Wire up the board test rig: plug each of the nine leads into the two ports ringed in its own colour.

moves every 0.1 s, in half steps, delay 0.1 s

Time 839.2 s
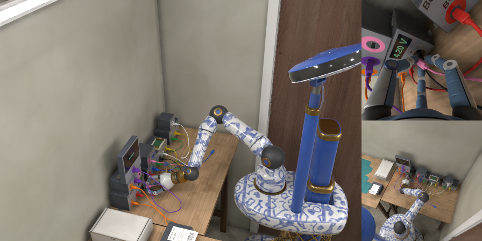C533 R447830611411544514543590495016t500484647i514508647m486507646e539752653

Rm500501500
hold
Rt500502499m501500500
Rt500501500i499500500m504498500
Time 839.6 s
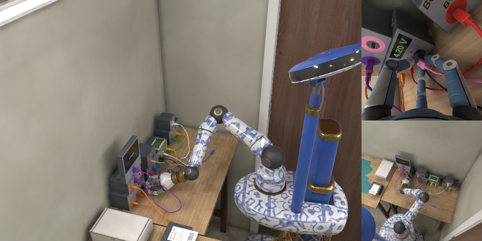C533 R447830611411544513544590495016t500484647i514508647m486508646e540752654

hold
Ri498499499m501500499
Rt500505498i493496497m505497497
Rt500509496i489494495m509495495
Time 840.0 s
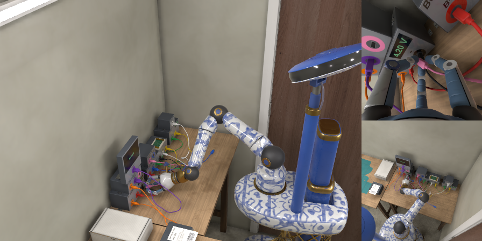C533 R447830611411544513544590495016t500484647i514508647m487507647e540752654

Rt500507497i492495496m508496496
R500498500
hold
hold
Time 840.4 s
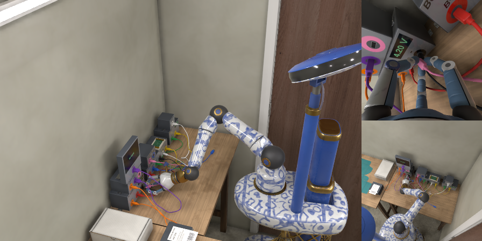C533 R447830611411544513544590495011t500485647i510507646m488507646e540752654

hold
hold
R501498502
R503496501e501490496
R503494501
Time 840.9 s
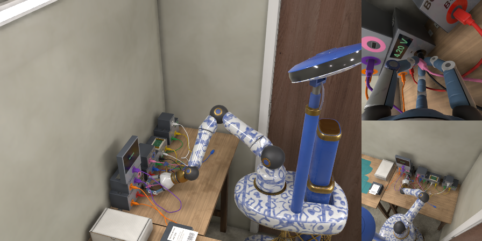C533 R447830611411544513544590495011t500486647i510507646m488507646e540751654

R504492501
R505488503
R505486503
R504488501
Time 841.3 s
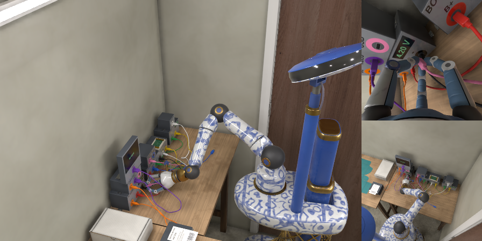C533 R448828611411544514544590495010t500486646i510507645m489507646e541749653

R503492501
hold
hold
R502498499
R511496503497502497500
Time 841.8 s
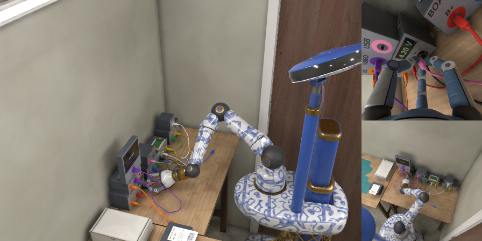C533 R448827611411544514544590495009t500486646i510507645m490507645e542748653

R523492505495502491500
R530490507490504482500
R533488506486506475500e532442490
R533490504481510468500e532436481
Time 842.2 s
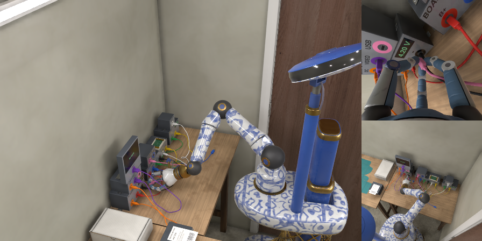C533 R452825612414550513549587491009t500486646i510507645m490507645e545744654

R535490504480512464500t500506497i494496497m506496497e533434473
R539492504481510460500t500507497i493495496m507495496
R542492501485502459500
R550494499490488461500
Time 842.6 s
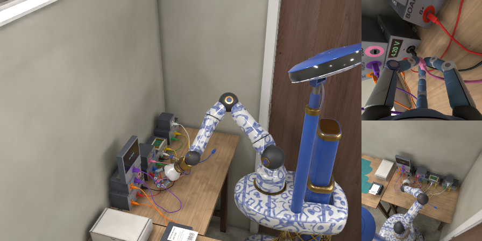C533 R460824613430570511567570476008t500487646i509507645m491507645e552730649

R551496496495474470500t500507497
R551498496500462479500
R547500496505456488500e535486512
R541502496507456496500e531494519
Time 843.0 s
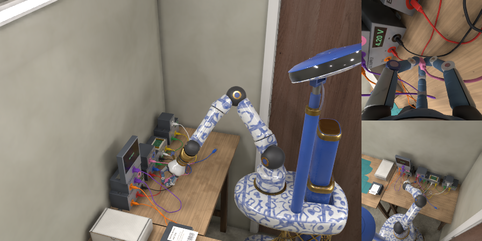C533 R471824612446584498583553485008t500487646i509506645m491507645e560721646

R538504494506456498500e529506531
R536504493506454500500
R536506493507454502500
R536506493505454503500
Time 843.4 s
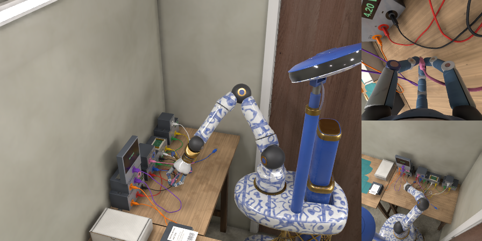C533 R479824610450585486584552515007t500487646i509506645m491506645e567721651

R536506493503454503500
R531508492502456506500
R530514488500456506500
R524518488496460508500
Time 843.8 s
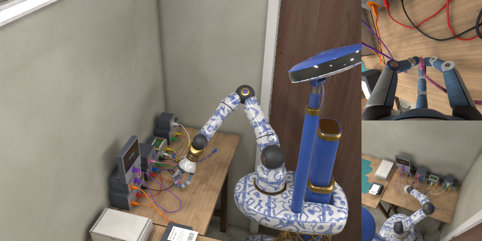C533 R486825608454585473573553542007t500487646i508506645m492506645e573730663

R518522492494466508500
R513526494495476506500
R509528495497482503500
R505524496498490501500t500505498i497497498m503497498
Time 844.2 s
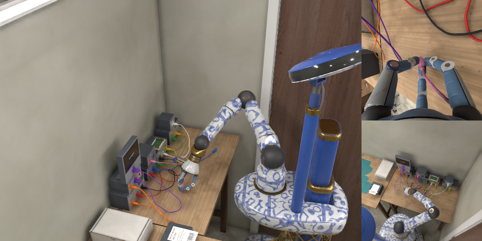C533 R490830606458581460558558557007t500487646i508506645m492506645e576744674

R502518499498496501500
hold
R500504500
Rt500501499i501499500m499499500
